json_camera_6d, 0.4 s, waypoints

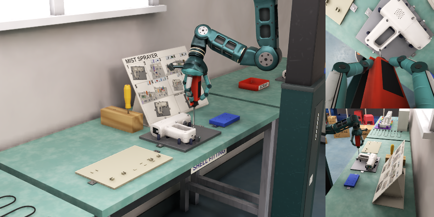R 122 -46 1736, 0 95 32, 48 -28 83, 38, tips 0 -23 150, 26 15 151, -25 15 151. Base. Camera 674, 0 -95 -30
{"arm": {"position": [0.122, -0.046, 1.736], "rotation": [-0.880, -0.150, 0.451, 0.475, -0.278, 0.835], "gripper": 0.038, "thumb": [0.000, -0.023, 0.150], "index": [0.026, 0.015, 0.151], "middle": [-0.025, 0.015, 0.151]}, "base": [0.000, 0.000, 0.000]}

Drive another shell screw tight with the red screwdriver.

{"arm": {"position": [0.122, -0.037, 1.739], "rotation": [-0.880, -0.150, 0.451, 0.475, -0.276, 0.836], "gripper": 0.024, "thumb": [0.000, 0.002, 0.136], "index": [-0.011, -0.006, 0.128], "middle": [0.012, -0.006, 0.127]}, "base": [0.000, 0.000, 0.000]}
